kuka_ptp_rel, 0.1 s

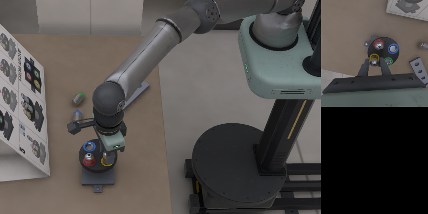R joints -30 73 40 35 -38 80 -149, 591 476 106, 0 0 -100, 36 -93 0, 31. Torso joints 581. Camera 614 1301 1273, -11 -64 -76, -99 7 9

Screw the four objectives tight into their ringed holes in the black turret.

PTP_REL {A1 -0.03, A2 0.02, A3 -0.06, A4 -0.06, A5 0.06, A6 0.02, A7 0.38}
